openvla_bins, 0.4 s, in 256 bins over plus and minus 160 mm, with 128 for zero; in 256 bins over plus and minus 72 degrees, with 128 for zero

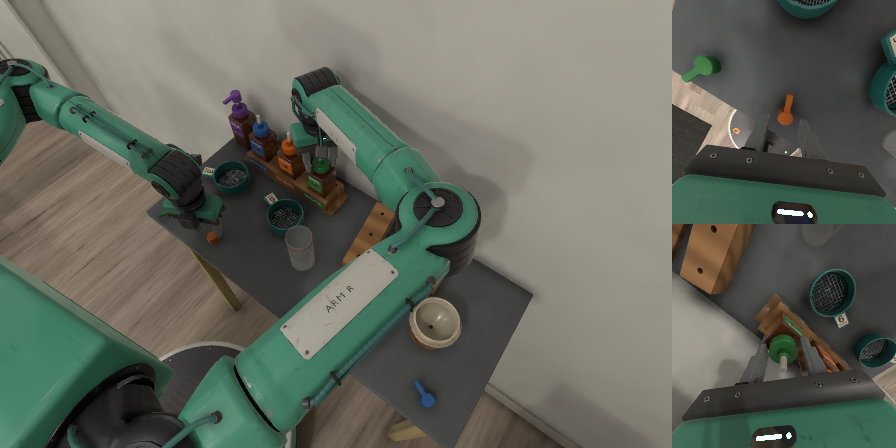R -36 -140 894, 0 50 86, -96 24 -14, 48. L -300 13 907, 0 51 86, 98 15 -9, 42. Base. Camera 1617, 0 -51 -86

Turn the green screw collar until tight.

128 128 128 128 162 185 80 128 128 128 128 128 128 98 128 128 128
